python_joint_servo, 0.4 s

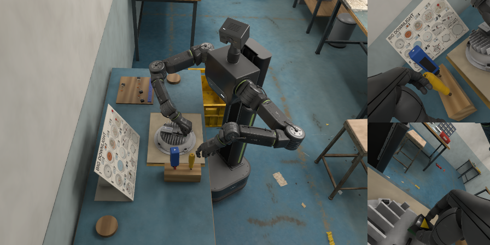R joints 78 15 -90 93 113 -69 -69, 376 83 82, 0 5 -100, -76 65 4, 9, tips 14 23 104, 13 52 105, 6 38 53, -9 36 47, -19 35 42. L joints 121 95 -113 128 87 -62 10, 417 331 190, 0 0 -100, -91 42 0, 53, tips 13 -7 104, 20 -72 105, 5 -72 105, -9 -34 55, -18 -32 50. Torso joints 687. Base. Camera 1035 1028 1410, -38 -56 -74, -86 51 5
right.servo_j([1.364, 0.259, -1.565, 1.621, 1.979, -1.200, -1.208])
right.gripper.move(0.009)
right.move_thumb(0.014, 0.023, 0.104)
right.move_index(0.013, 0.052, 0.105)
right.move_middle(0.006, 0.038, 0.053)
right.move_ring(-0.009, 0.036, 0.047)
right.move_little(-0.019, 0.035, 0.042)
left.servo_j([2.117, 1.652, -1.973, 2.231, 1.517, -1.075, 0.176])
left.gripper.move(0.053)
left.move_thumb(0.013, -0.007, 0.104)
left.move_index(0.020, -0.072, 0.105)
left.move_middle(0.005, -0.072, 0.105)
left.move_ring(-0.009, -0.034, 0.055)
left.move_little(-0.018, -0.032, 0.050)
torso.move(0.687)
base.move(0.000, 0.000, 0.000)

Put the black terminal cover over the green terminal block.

right.servo_j([1.359, 0.261, -1.564, 1.617, 1.977, -1.202, -1.215])
right.gripper.move(0.000)
right.move_thumb(0.017, 0.053, 0.092)
right.move_index(0.019, 0.024, 0.091)
left.servo_j([2.116, 1.650, -1.973, 2.230, 1.517, -1.074, 0.177])
left.move_thumb(0.013, -0.006, 0.104)
left.move_ring(-0.009, -0.034, 0.054)
left.move_little(-0.018, -0.033, 0.049)
